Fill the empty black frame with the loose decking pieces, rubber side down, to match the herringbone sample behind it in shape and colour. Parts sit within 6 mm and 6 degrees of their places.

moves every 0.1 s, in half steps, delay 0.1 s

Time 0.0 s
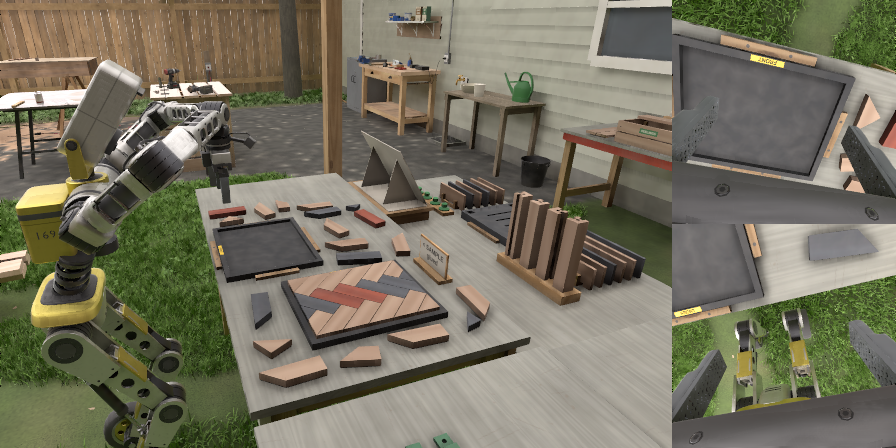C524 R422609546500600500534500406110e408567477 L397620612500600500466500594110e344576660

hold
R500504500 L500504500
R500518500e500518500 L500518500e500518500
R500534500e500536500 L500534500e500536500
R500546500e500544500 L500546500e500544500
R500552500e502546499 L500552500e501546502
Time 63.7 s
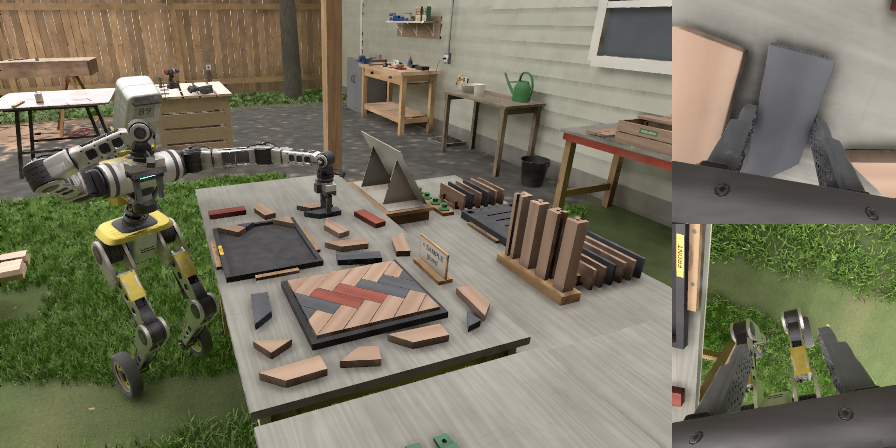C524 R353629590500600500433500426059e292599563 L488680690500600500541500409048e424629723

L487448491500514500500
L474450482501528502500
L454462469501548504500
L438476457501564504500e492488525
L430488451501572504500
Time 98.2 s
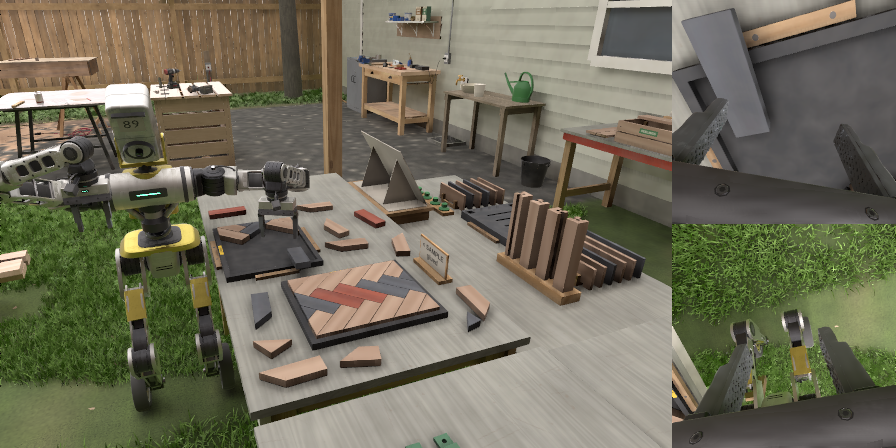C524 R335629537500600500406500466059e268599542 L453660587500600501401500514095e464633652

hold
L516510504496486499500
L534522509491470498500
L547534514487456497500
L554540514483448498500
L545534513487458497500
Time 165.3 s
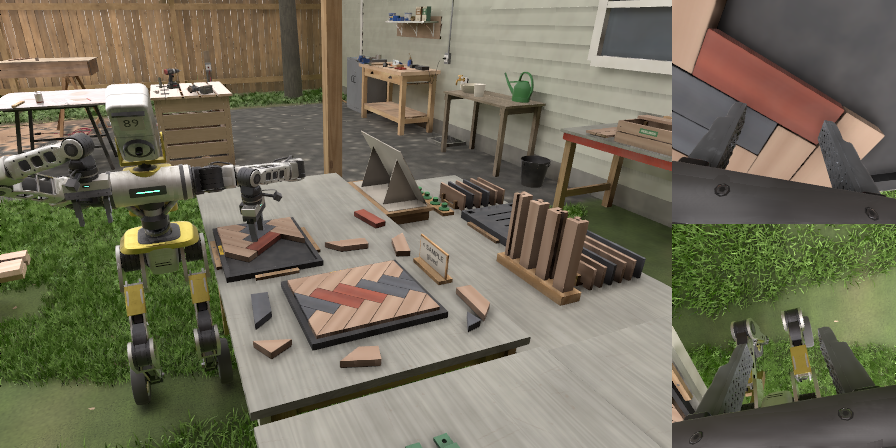C524 R332629545500600501406500465059e264598552 L436670616504599509495510401065e456632678

L591500589496448495500
L591502589497448497500e442524599
L591500591497448497500e439492587
L591500591497450497500e440466577
Re500500500 L593500590497450497500e442450562
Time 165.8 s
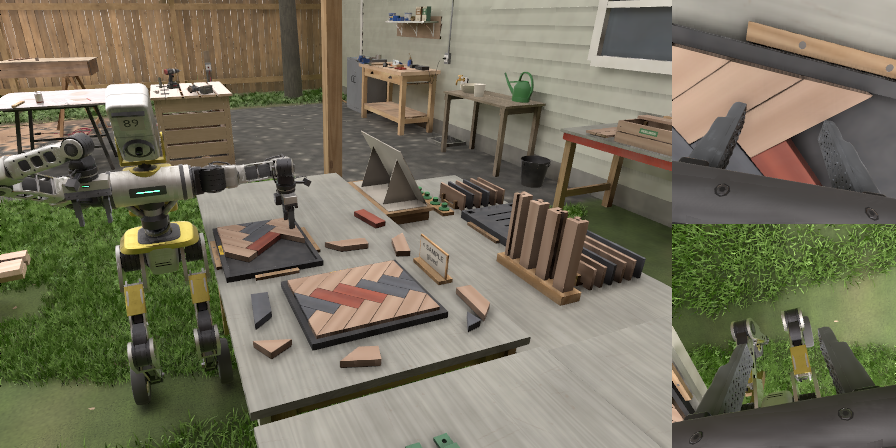C524 R331629545500600501406500465059e264598552 L461670641502600507543505410065e440635704

L593500590496448495500e452438542
L593498589496448495500e460440530
L593498589497450497500
L595500588497450497500
L595502590497448497500
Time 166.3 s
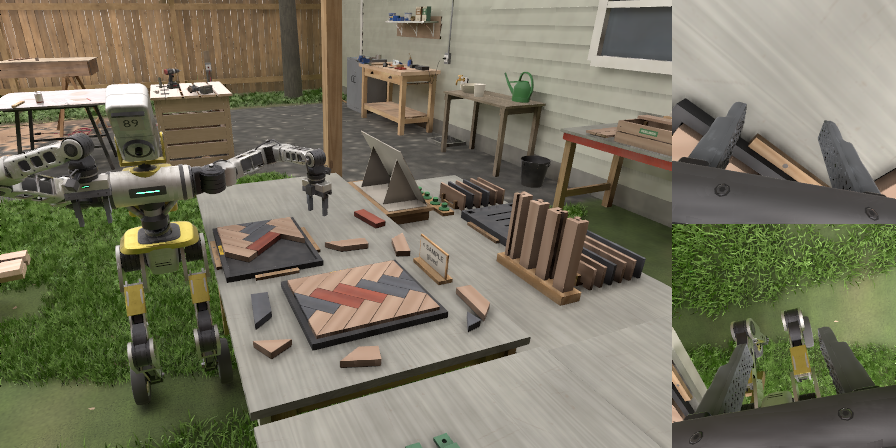C524 R331629545500600501406500465059e264598552 L486670666501600504581502441065e432623711

L593502590496448499500
L590502587498450499500e527508478
L587502584498452499500
L581504577498456499500
L572510565499462498500
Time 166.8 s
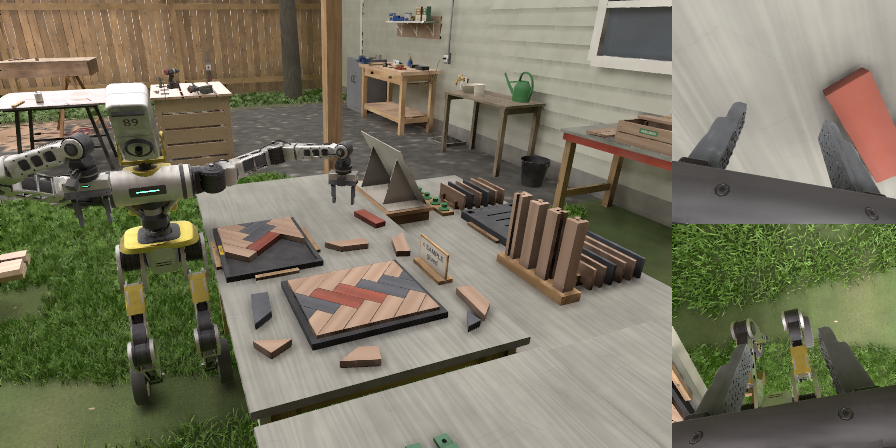C524 R332629545500600501406500465059e264598552 L510670690500600500599500484065e440624704

L563514555500466500500
L547516541502474499500
L530516527501484498500
L518510514501492498500
hold
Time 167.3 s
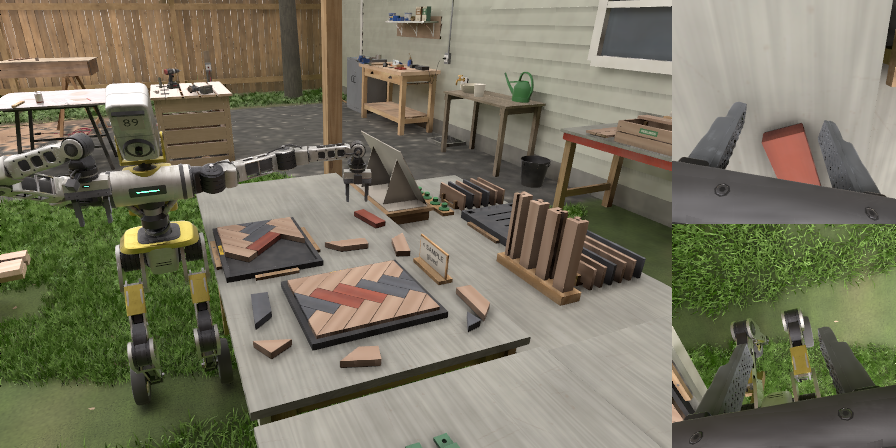C524 R331629545500600501406500465059e264598552 L521674700500600500600500505065e450626692

hold
hold
B501500500
L500500500 B505500500
B513500500
B523500500
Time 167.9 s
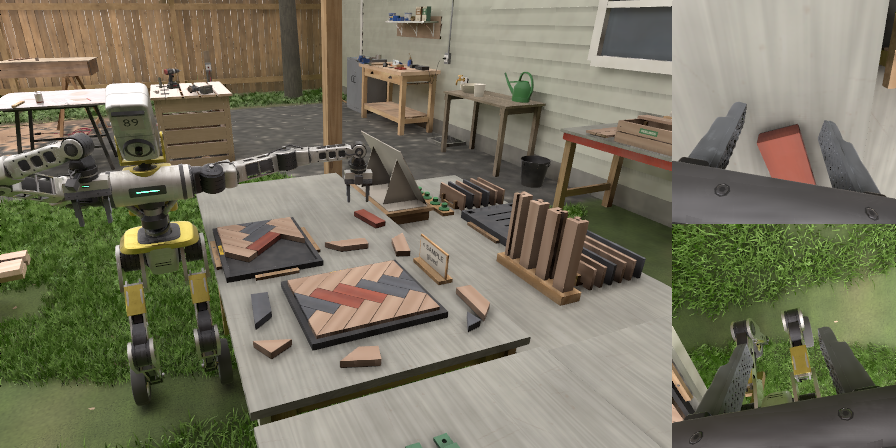C524 R332629544500600501406500465059e264598549 L522674698500600500600500505065e450626689

B532500500
B541500500
B548500500
B555500500
B560500500
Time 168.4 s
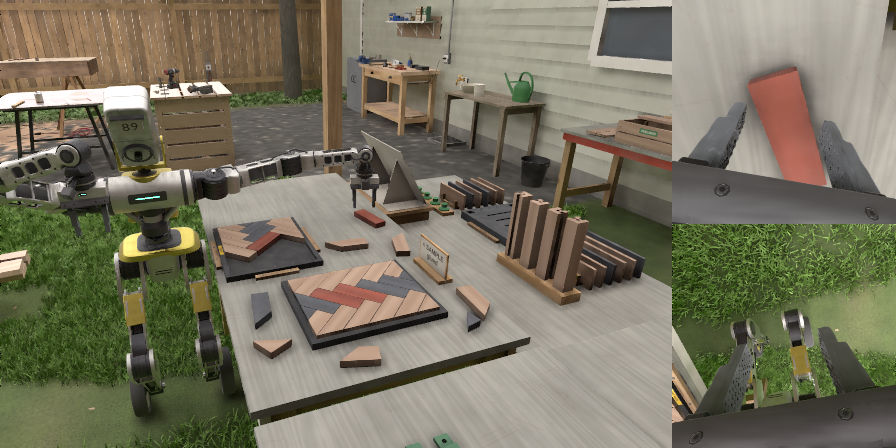C524 R339629524500600501406500465059e273598527 L529674678500600500600500505065e459626667

B564500501
B566500501
B567500500
B566500500
B564500500
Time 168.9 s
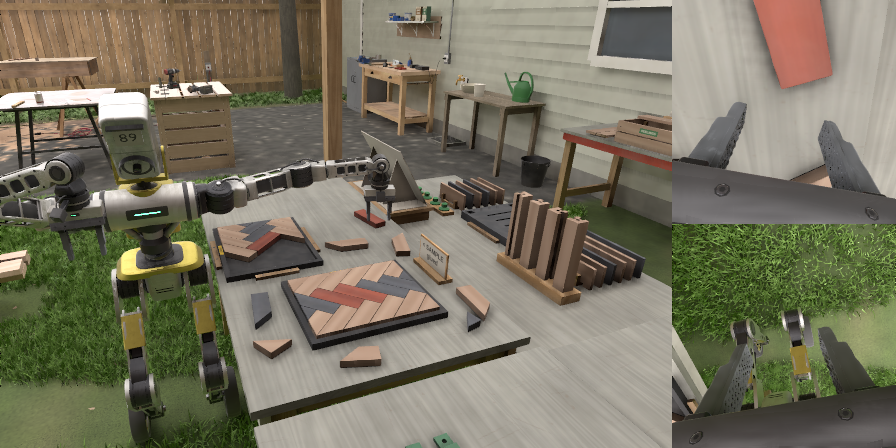C524 R352629490500600501406500465059e285598492 L541674644500600500600500505065e471626633

B561500500
B556500500
B550500500
B543500500
B535500500
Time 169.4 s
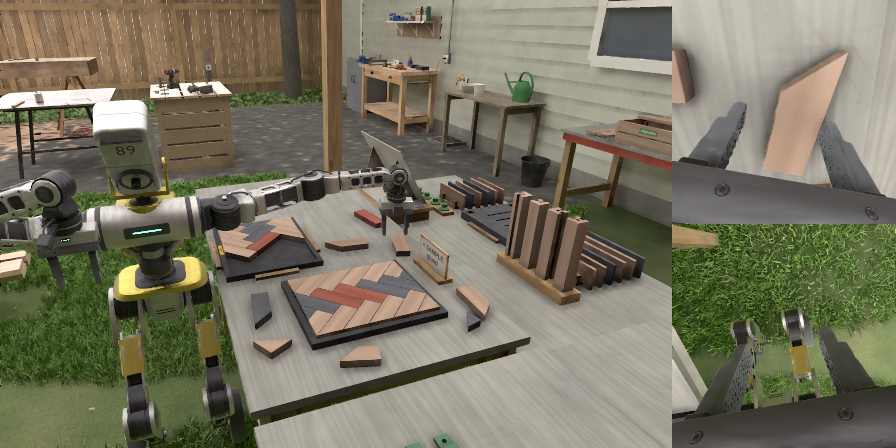C524 R363629460500600501406500465059e296598464 L552674615500600500600500505065e482626604

B526500500
B516500500
hold
hold
hold
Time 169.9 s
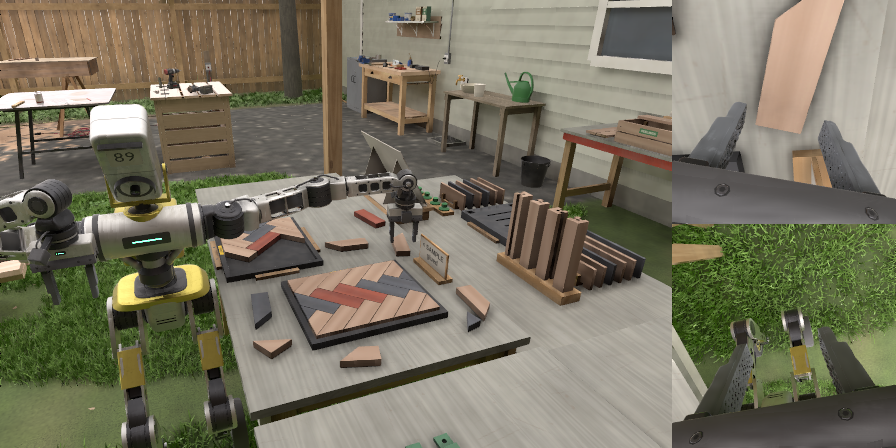C524 R366629451500600501406500465059e298598457 L556674605500600500600500505065e484626597

hold
hold
hold
L499516496
L500532492
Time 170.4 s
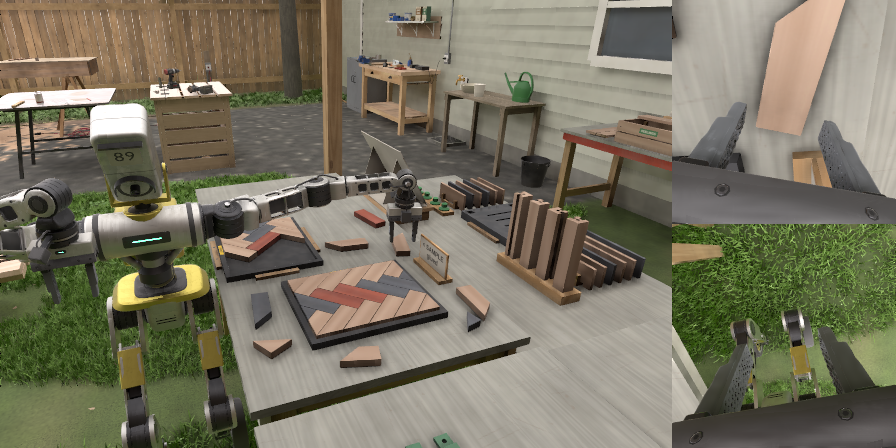C524 R366629451500600501406500465059e298598457 L555675605500600500600500505065e484626598

L500536494
L499528498
L500516500
L500504500500500500460
L500500500500500500460
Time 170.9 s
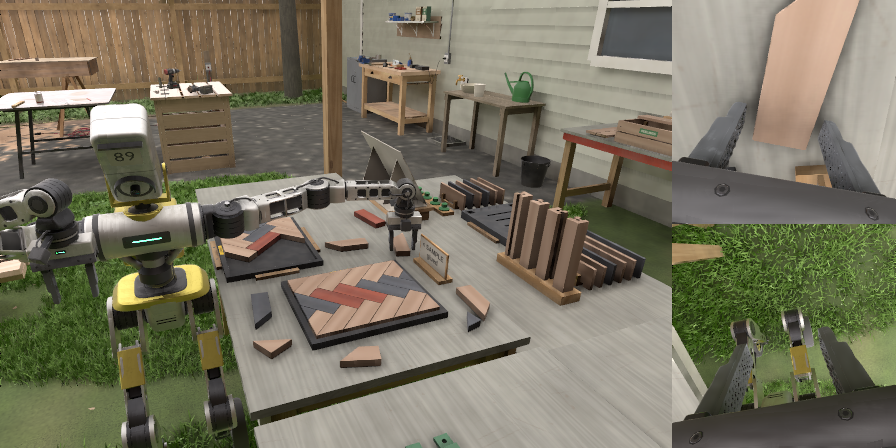C524 R366629451500600501406500465059e298598457 L556681604500600500600500505060e484628599

L500500500500500500460
L500500500500500500490
L500496500500500500490
L500478500500500500490
L498456499500502500500
L484446488502512499500
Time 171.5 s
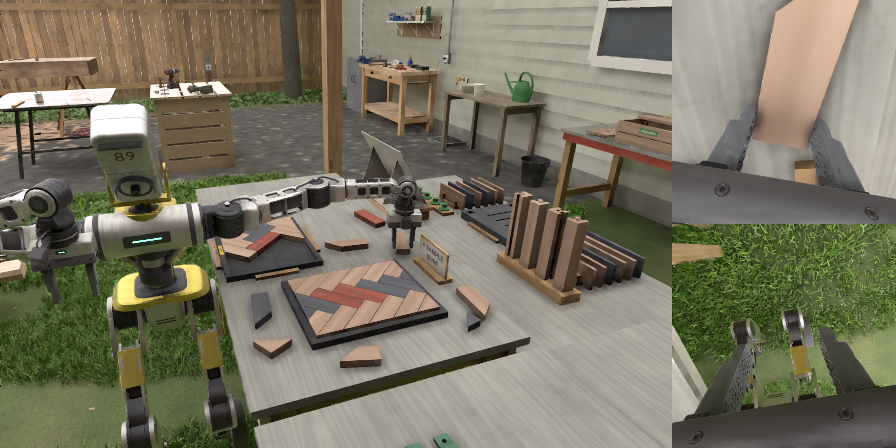C524 R366629451500600501406500465059e298598457 L555676604500600500600500505048e484626599

L468446476502526499500
L450458462502540499500
L436476449502550499500e451492557
L423488440504556501500e446502554
L413494433504564501500
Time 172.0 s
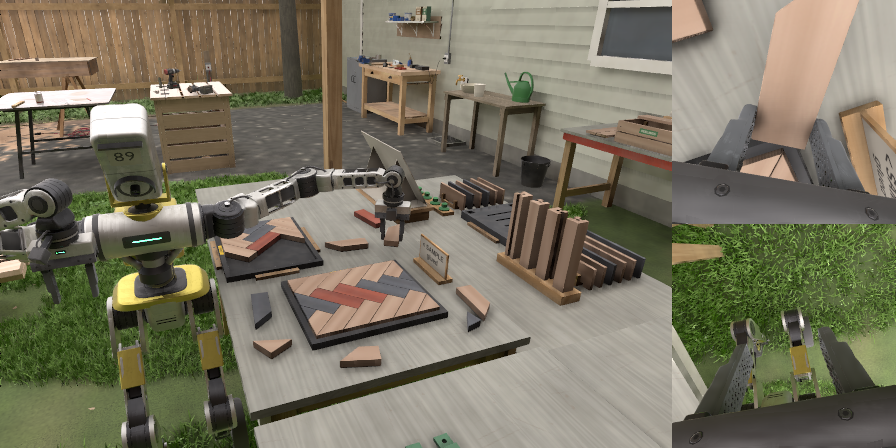C524 R366629451500600501406500465059e298598457 L541667593502600503594499466048e472622613

L408498428505570503500
L406500424505572503500
L406502424505574505500e474502520
L405500425505574505500e485508512
L406500424505572505500e495502504
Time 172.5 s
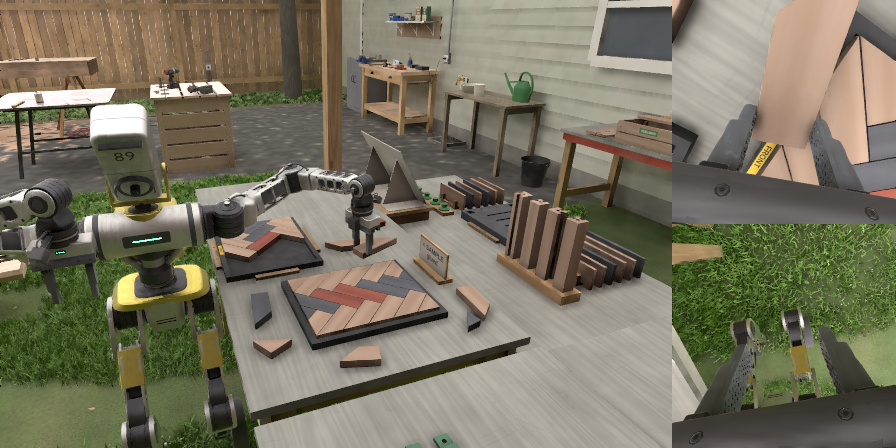C524 R366629451500600501406500465059e298597457 L515667573504600507551504414048e463622620

L406500424505572505500e499480496
L406500424506572507500
L406498424506572507500
L411502427506570507500e533484470
L420510435506562507500
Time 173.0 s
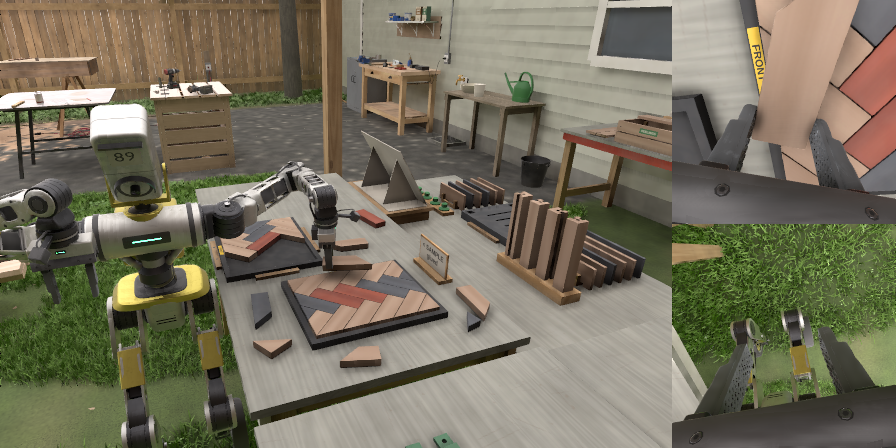C524 R366629451500600501406500465059e298598457 L489667553506599511485512402048e467618616

L436516447506550507500
L457514464504534505500
L476510480501518502500
hold
L499500496
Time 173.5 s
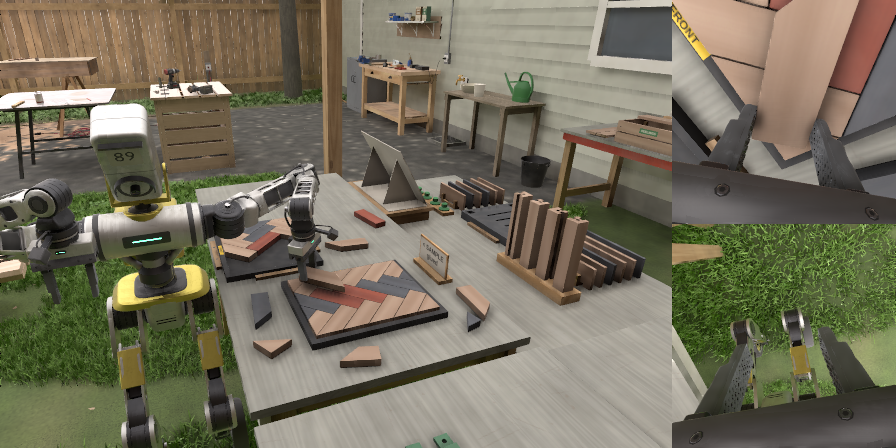C524 R366629451500600501406500465059e298598457 L478670545506599513458514410048e473618610

hold
hold
B497500500
B490500500
B480500500
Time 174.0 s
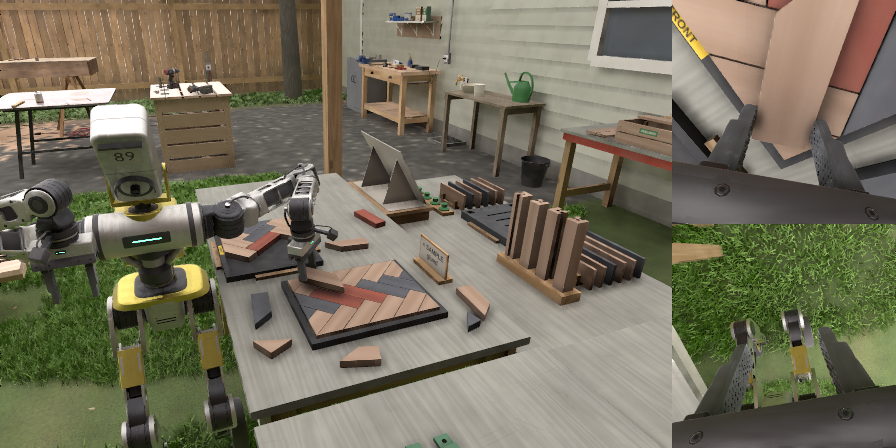C524 R366629452500600501406500465059e298598459 L478670546506599513458514410048e473618611

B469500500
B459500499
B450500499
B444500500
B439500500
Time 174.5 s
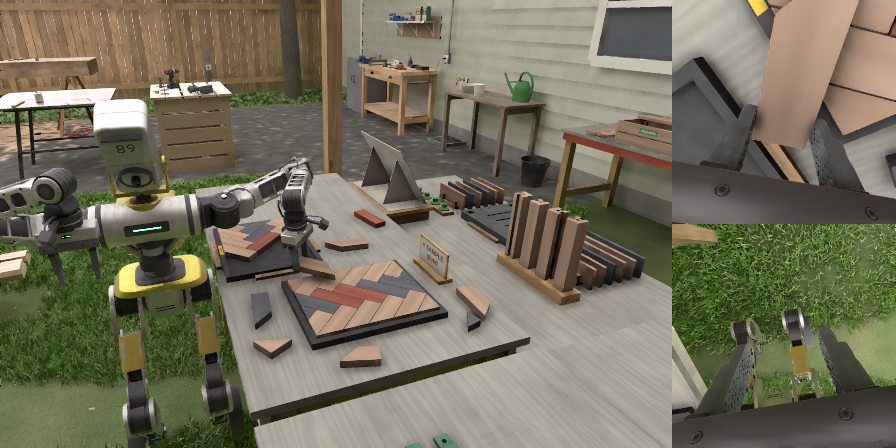C524 R357629475500600501406500465059e289598481 L470670568506599513458514410048e465618633

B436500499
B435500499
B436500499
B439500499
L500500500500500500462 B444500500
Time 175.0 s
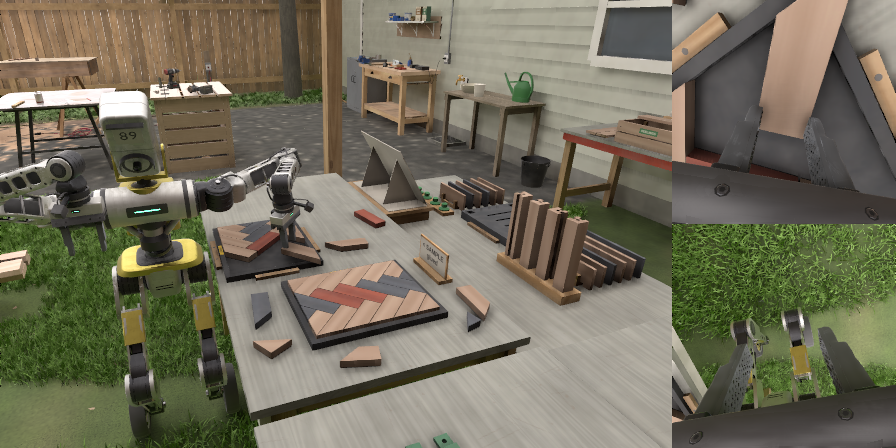C524 R345629508500600501406500466059e277598515 L458670601506599512458514410038e453618666

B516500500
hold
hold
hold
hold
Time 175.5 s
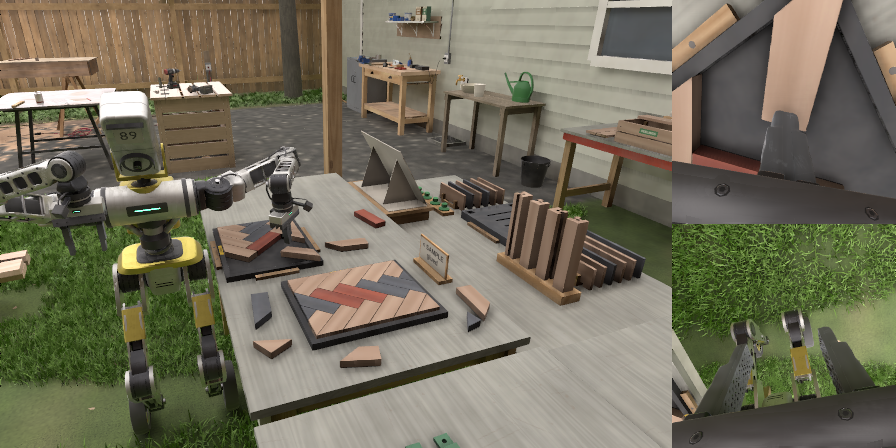C524 R347630503500600502406500466059e278598511 L459670596506599513458514410000e454618662

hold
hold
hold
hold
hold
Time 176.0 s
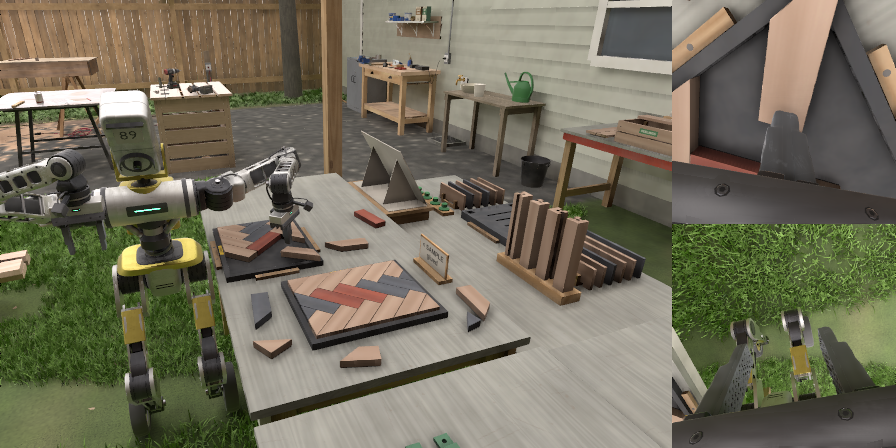C524 R346629504500600501406500466059e278598511 L459670597506599512458514410000e454618662

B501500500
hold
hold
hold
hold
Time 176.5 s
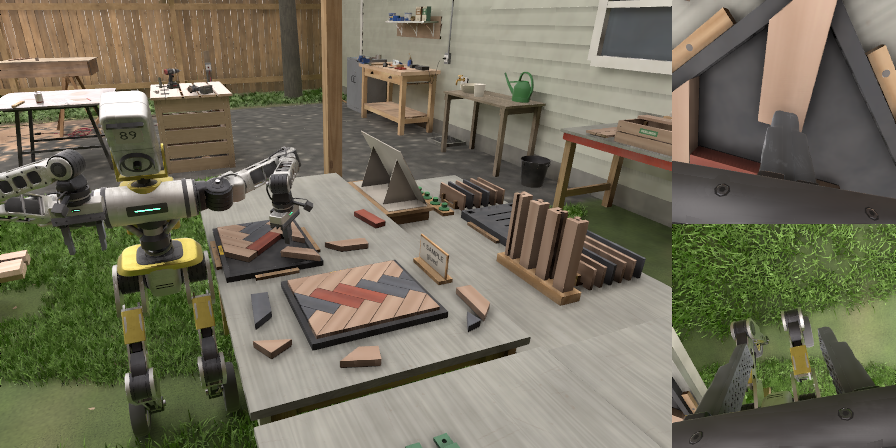C524 R346629504500600501406500466059e278598510 L459670597506599512458514410000e454618662

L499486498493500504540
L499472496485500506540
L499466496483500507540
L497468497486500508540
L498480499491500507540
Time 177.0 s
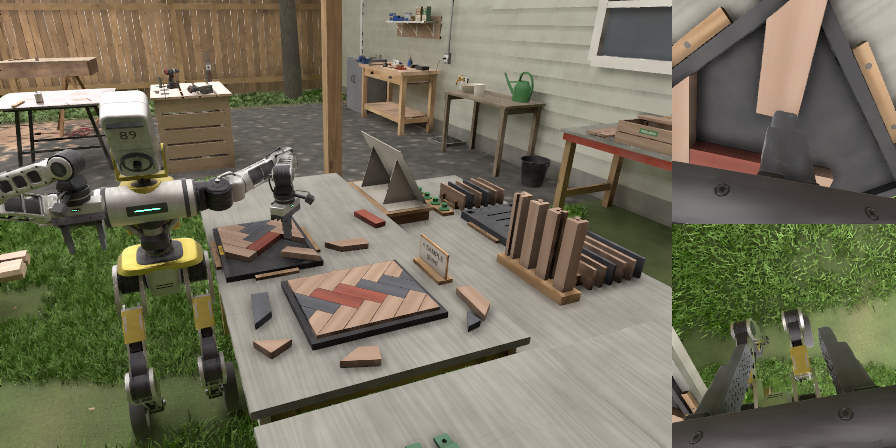C524 R346629504500600501406500466059e278598510 L459663596501600501458501409004e450619666

L499494498499500502540
L500502500500500500540
L500502500500500500540
L500500500500500500522
hold
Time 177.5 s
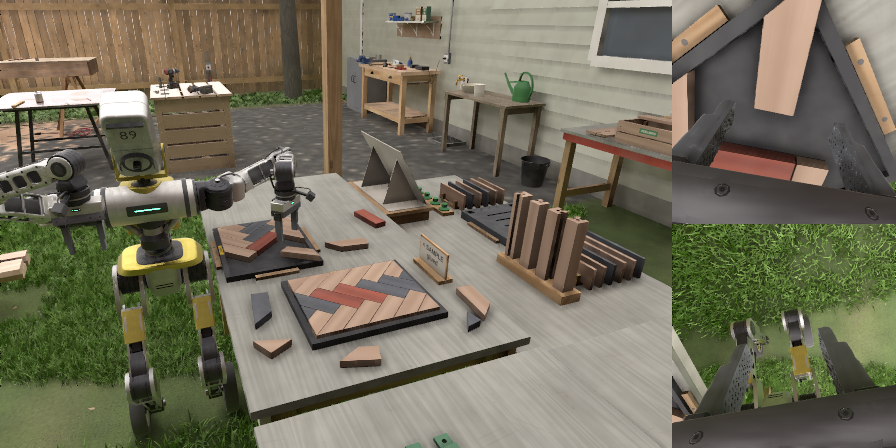C524 R346629504500600501406500466059e278598510 L459663596500600500458500409095e450619667

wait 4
L499500502
hold
hold
hold
L510508499497498497500
L522516498493496496500
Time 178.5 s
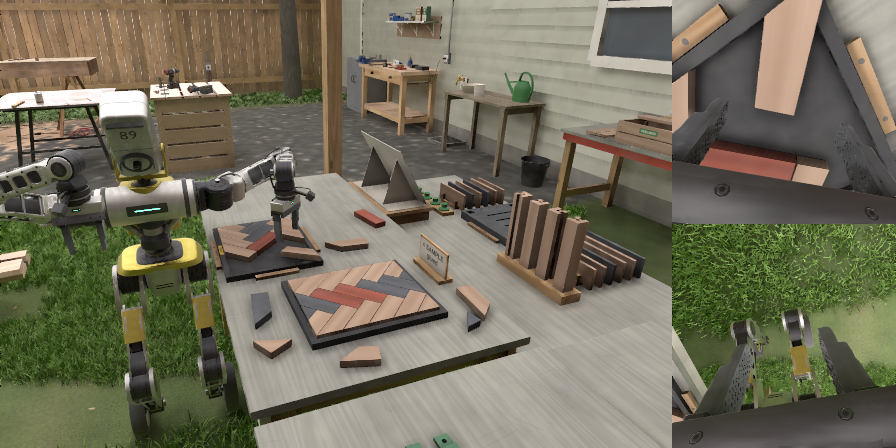C524 R346629504500600501406500466059e278598510 L459663596500600500458500409095e449619667

L531524500488496495500
L537528498486494495500
L531524498490496494500
L518518499493498496500
L508510500
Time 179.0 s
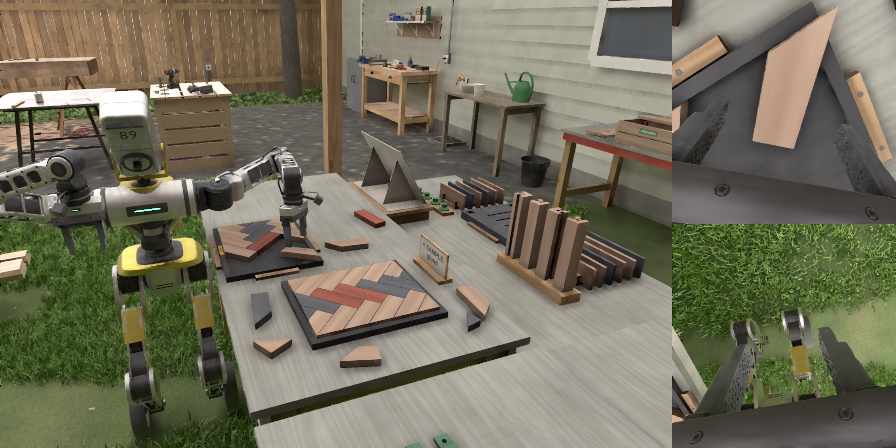C524 R346629504500600501406500466059e278598510 L467669596504599490461493408095e445620671

hold
hold
hold
L499518498500498500470
L499534496e504508499
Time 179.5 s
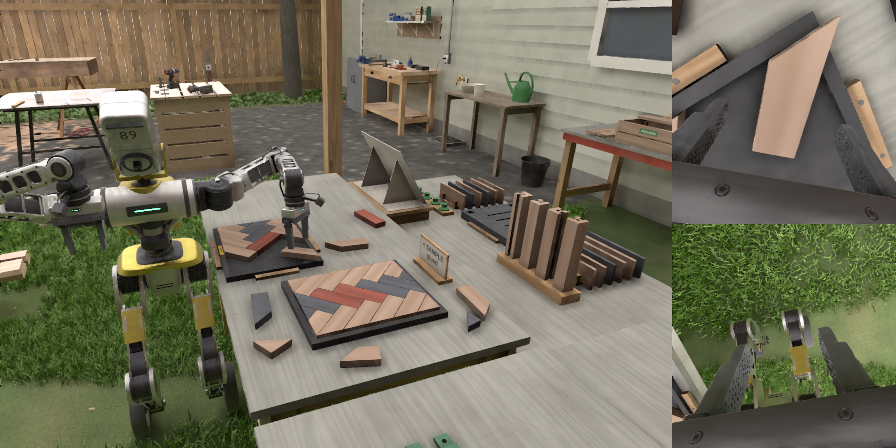C524 R346629504500600501406500466059e278598510 L467672595505599489462492408077e445620671

L499536496499500498500
L501528496
L501516498
L500504500
hold
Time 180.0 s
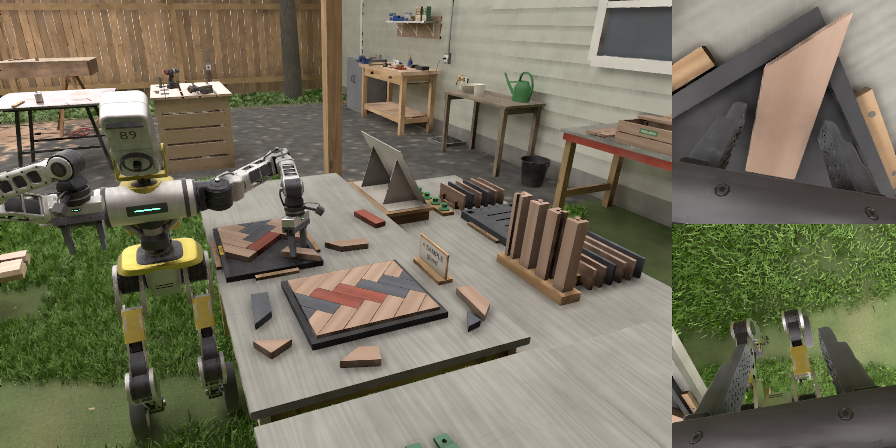C524 R346629504500600501406500466059e279598510 L467678595506599489462492408065e446621670

hold
L500500500500500500460
L500500500500500500460
L500500500500500500460
L500500500500500500490
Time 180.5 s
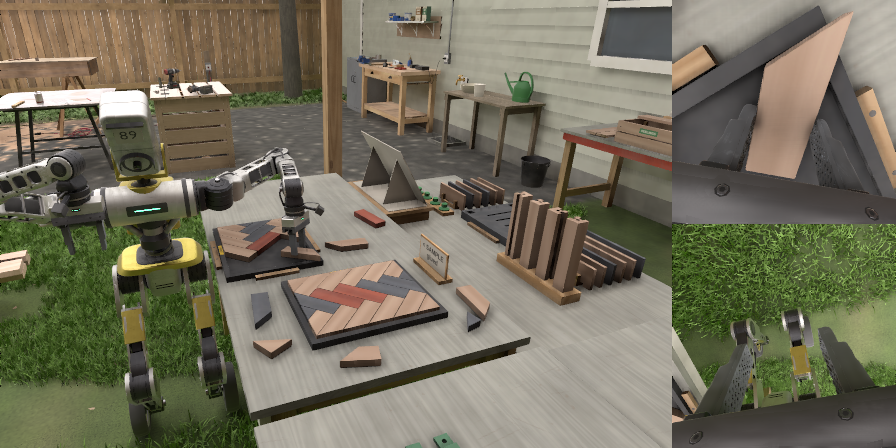C524 R346629504500600501406500466059e279598510 L467678595506599489462492408048e446621671

L500496500500500500490
L500472500500500500490
L500450500
L501456498508500500500
L501476496516502500500
L500490492525506499500
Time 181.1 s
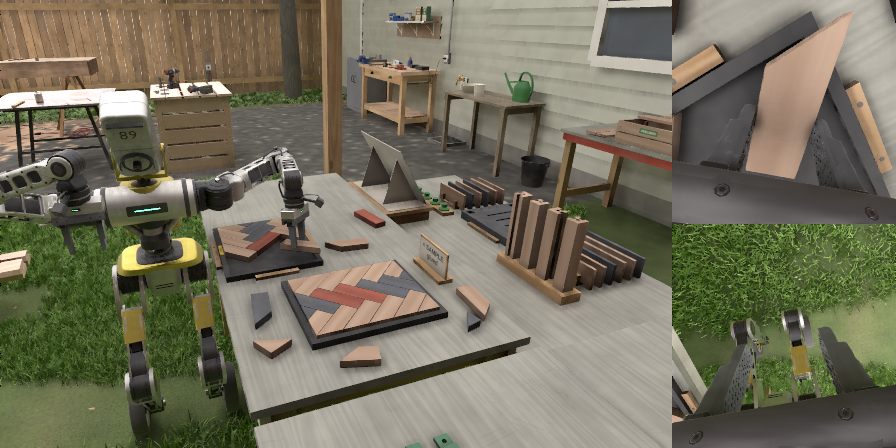C524 R346629504500600501406500466059e278598510 L467669594506600493462496408048e449620667

L498494492531506500500
L500496494525504499500
L501498496515502500500
L499500498508502500500
hold
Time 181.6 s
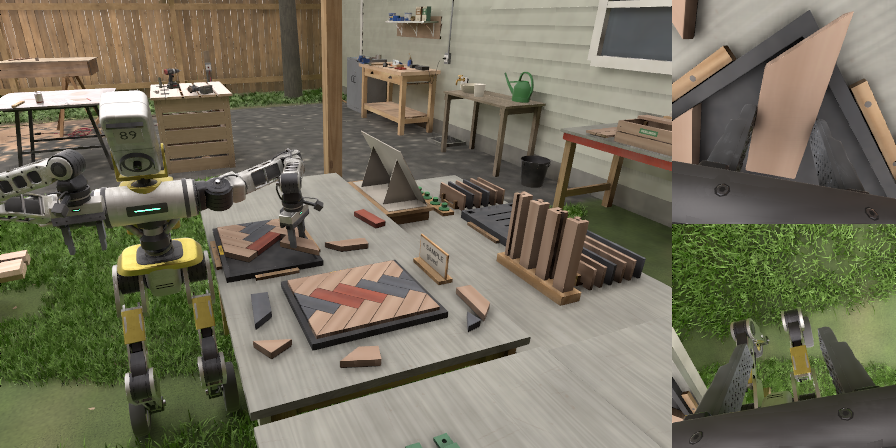C524 R346629504500600501406500466059e278598510 L467668593506599513458515410048e459620657

hold
hold
B495500500
B483500500
L499498502 B467500501
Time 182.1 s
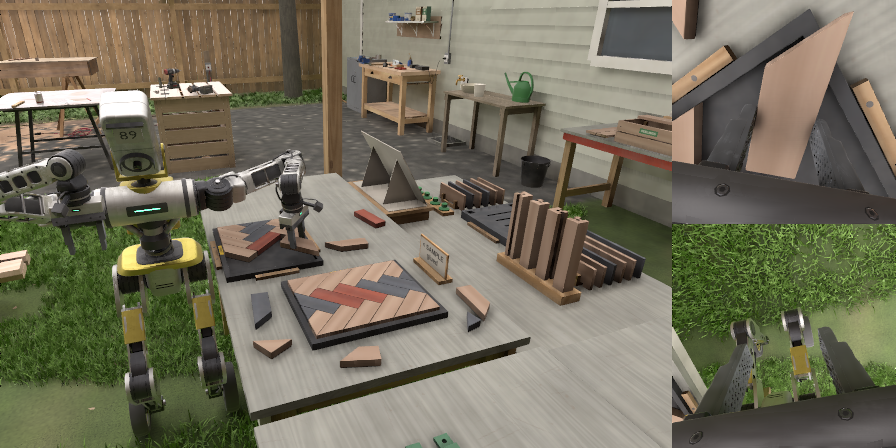C524 R346629505500600501406500466059e277598513 L467669594506599514458516411048e458620660

B456500501
B453500501
B458500501
B471500500
B488500500
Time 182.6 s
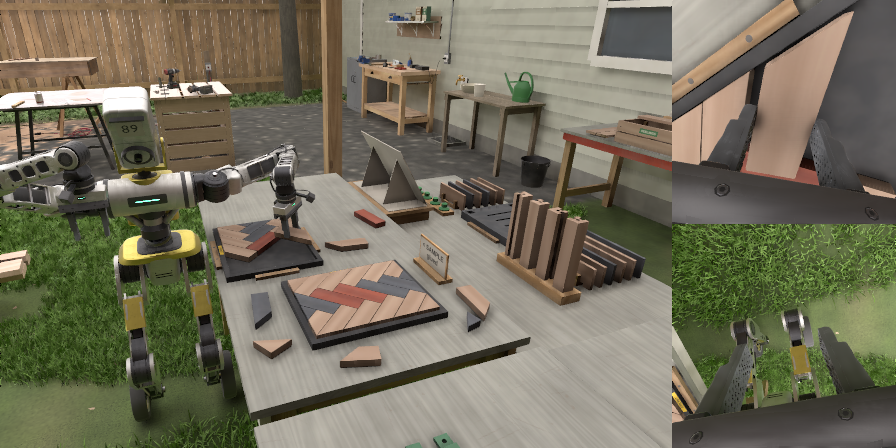C524 R338629527500600501406500465059e270598534 L459668616506599514458515410048e450620681

hold
hold
hold
hold
hold
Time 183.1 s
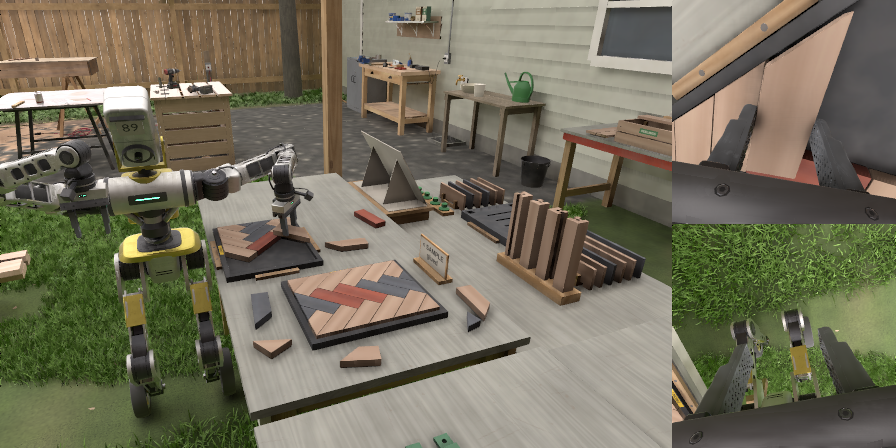C524 R338629528500600501406500465059e270598534 L459668617506599514458515410048e450620681

L500510500
L498524501
L498534501
L500536500
L500530506
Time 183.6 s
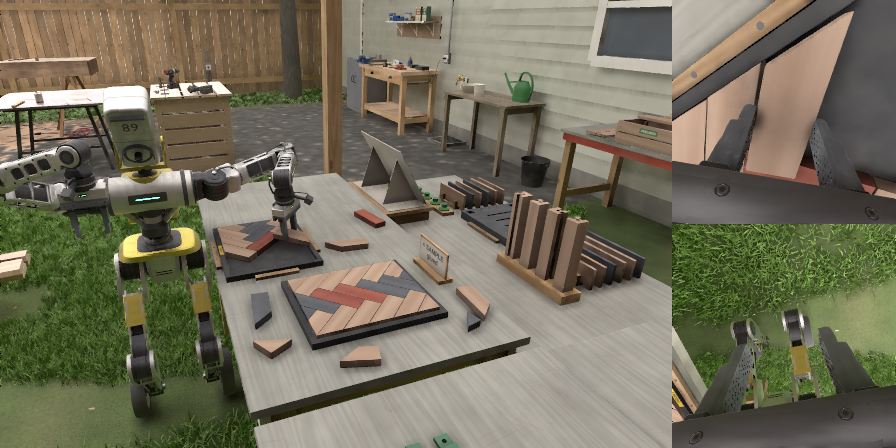C524 R338629528500600501406500465059e270598534 L458674617506599514458515410048e450619681

L499522513
L501510510
hold
hold
L500502500500500500510
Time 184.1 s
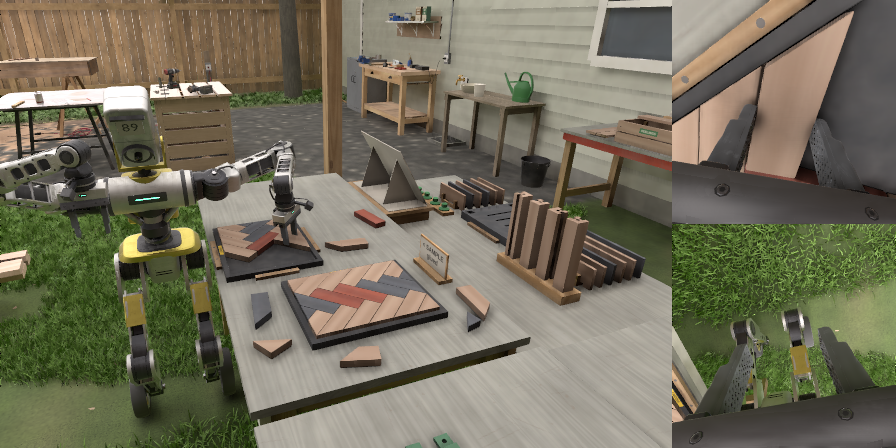C524 R338629528500600501406500465059e270598534 L458678619507599514458515410048e448618683

L500502500500500500509
hold
hold
L500496500
L500484500
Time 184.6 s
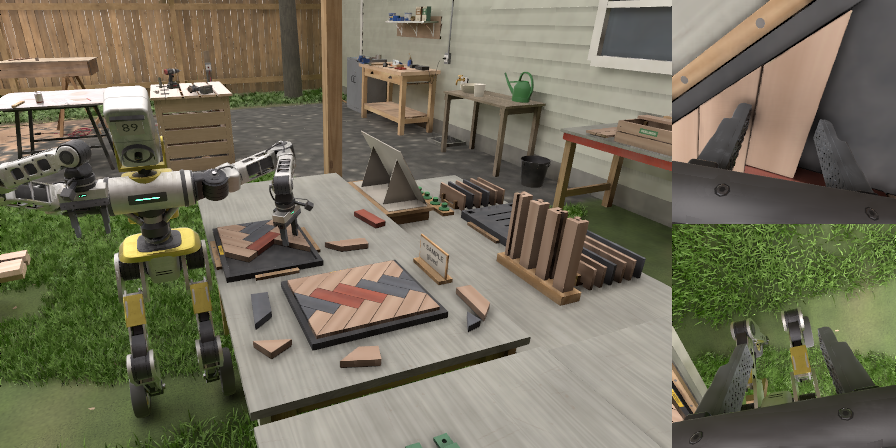C524 R338629528500600501406500465059e270598534 L458678619507599514458515410057e448618683

L502474501500500500508
L514470515499502502500
L529472531499506502500
L550480555499514502500e461494538
L570488572497518505500e454500544
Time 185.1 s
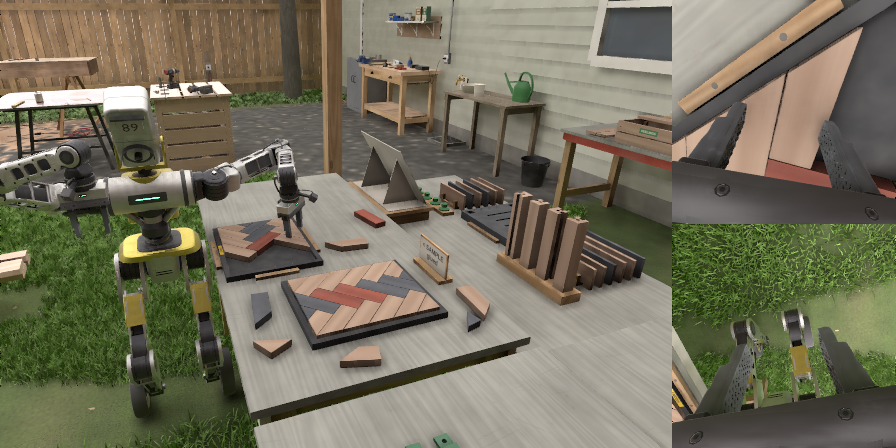C524 R338629528500600501406500465059e270598534 L465671626506599512453514413065e443617689

L578494580495518505500
L581498582497520503500
L581500583497522503500
L581500583497520503500e487508512
L581500583496520501500e497512505
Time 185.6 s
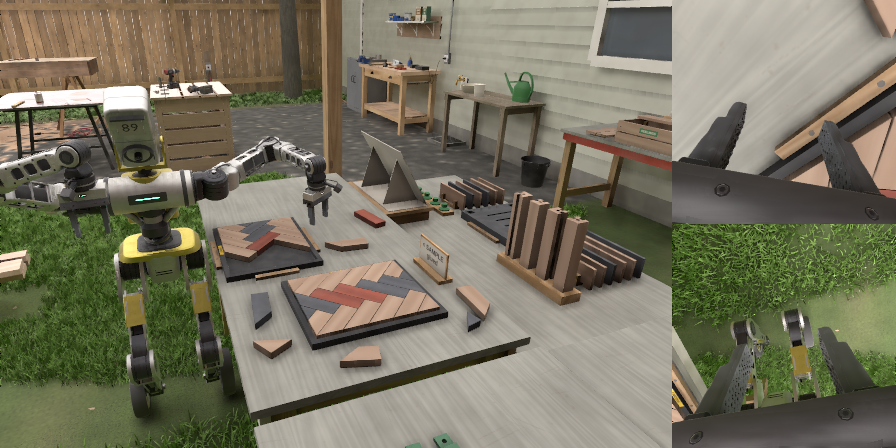C524 R338629528500600501406500465059e270598534 L487670648503600507437507423065e435617695

L581502582496520501500e506510498
L581502582497520503500e518508489
L582500581497520503500e530510479
L582500581498520501500e536514473
L580504580498520501500
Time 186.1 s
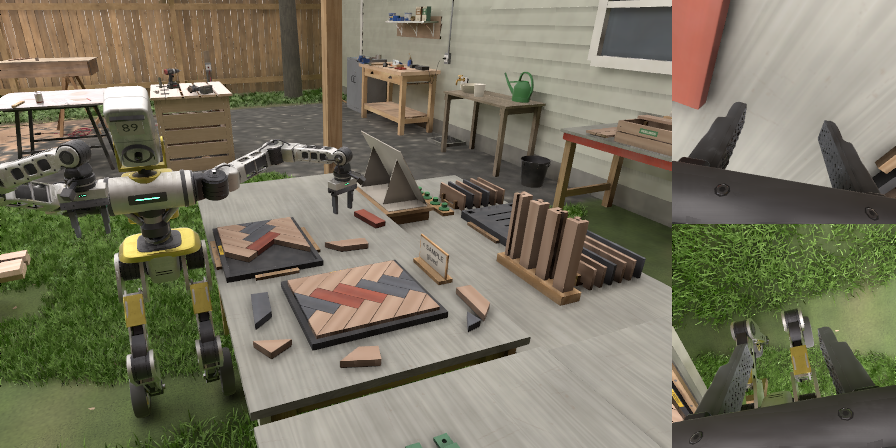C524 R338629528500600501406500465059e270598534 L510670671501600503424502435065e441620692

L572514572496518501500
L563524562498516501500
L547528543500512500500
L530526525500508500500
L515514510
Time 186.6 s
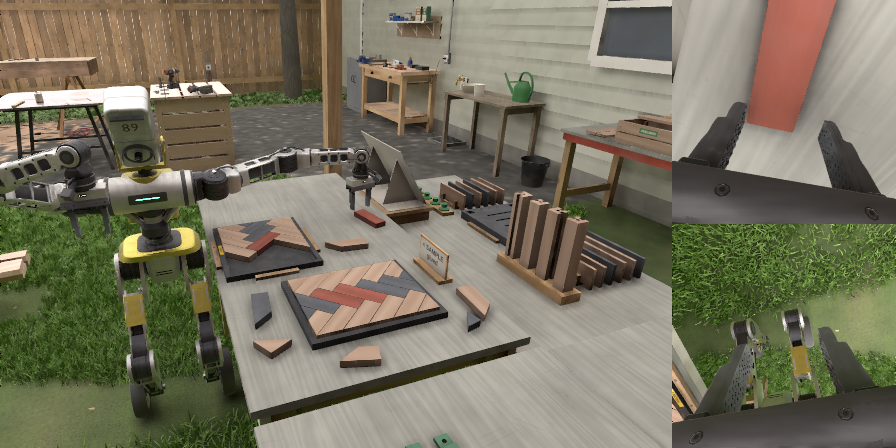C524 R338629528500600501406500465059e270598534 L524676686499600499416499446065e453625679

hold
L502500499
hold
L500502500
hold
L500508500
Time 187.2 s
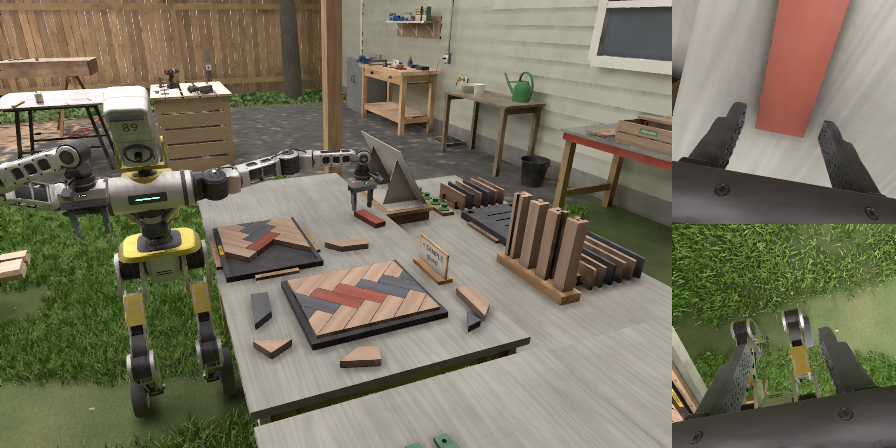C524 R338629528500600501406500465059e270598534 L525677686500600500416500446065e453625678

L502524499
L501528498
L499516498
L498502501500500500460
L500500500499500498460
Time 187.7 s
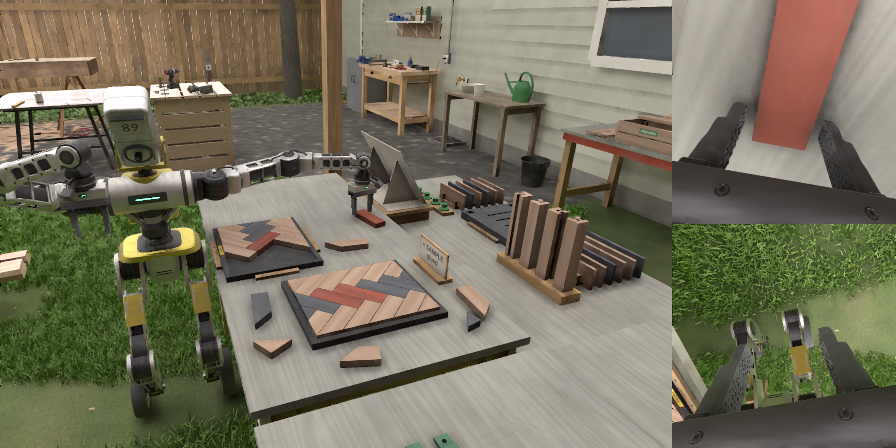C524 R338629528500600501406500465059e270598534 L525681686500600500416500446060e453626679

L500500500500500500460
L500500500500500500490
L502490499500500500490
L500468500500500500490
L494450493500502500500
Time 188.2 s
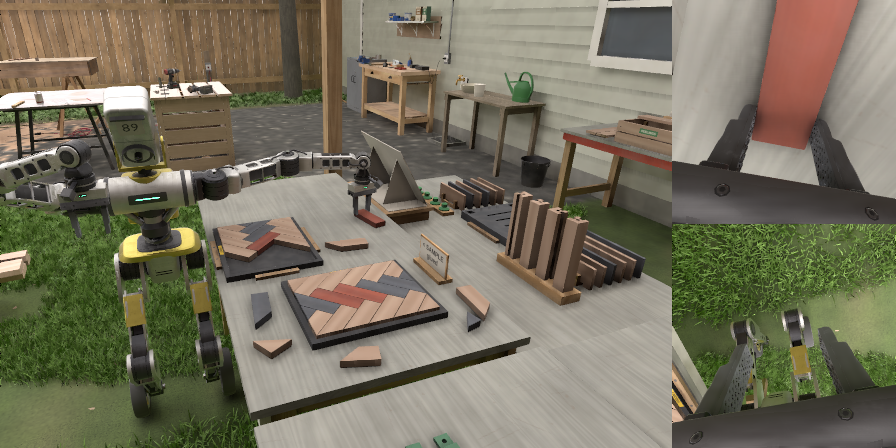C524 R338629528500600501406500465059e270598534 L525680686499600500416500446049e453625678

L480442481500508500500
L463448463500514500500e464478541
L443464443501522502500e452484551
L429480430501526504500e451490549
L421492422499528504500e455492541
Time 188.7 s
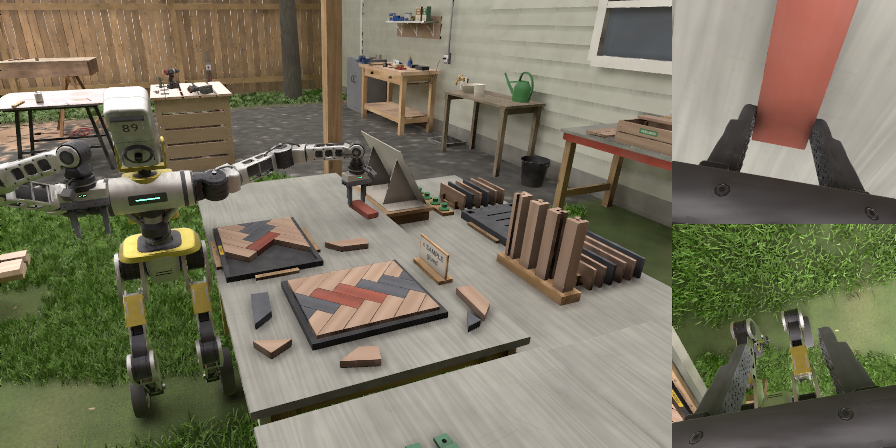C524 R338629528500600501406500465059e270597534 L515667676499600502409500458049e443620689

L415498418497530505500e461498533
L415500416498532507500e473500522
L417500417500532506500e480502516
L417500417500532506500
L416500415498530507500
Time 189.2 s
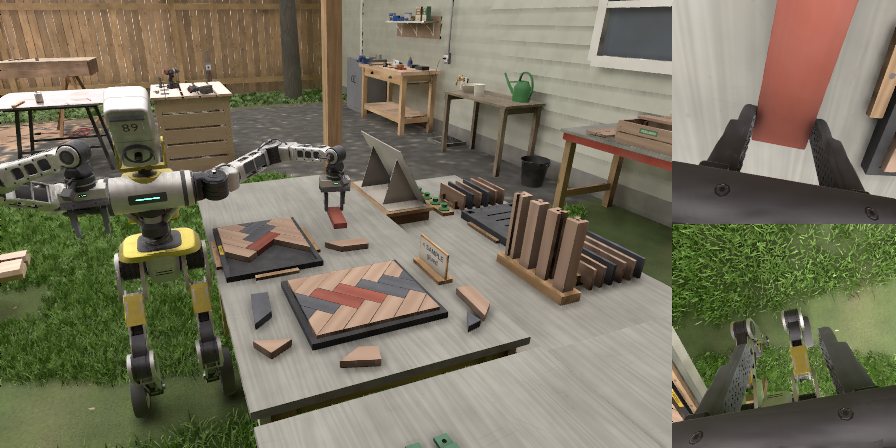C524 R338629528500600501406500465059e270598534 L492667654496600504401497486049e436619695

L416500415498530507500
L417500417498532507500e512506492
L415500416498532507500e522514488
L416500415498530507500
L416500415496530507500
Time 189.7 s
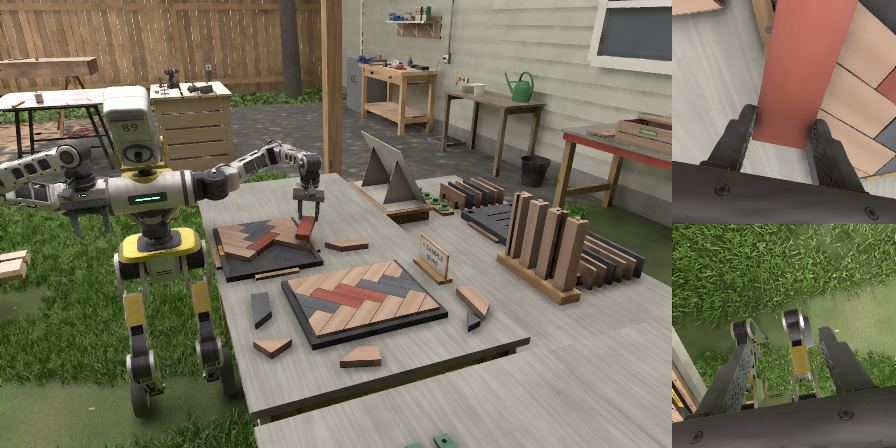C524 R338629528500600501406500465059e270598534 L469667632492600505402492516049e440620692

L419502418496530507500
L428510427497528505500
L439516438497522505500
L457516456497516505500
L474512474497510503500
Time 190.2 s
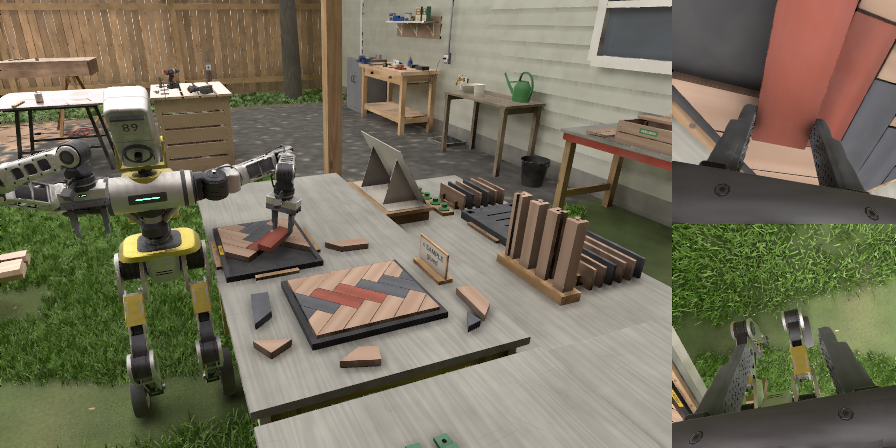C524 R338629528500600501406500465059e270598534 L449669613489599506409488539049e451623681

L490506488
hold
L500500500
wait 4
L501498498
hold
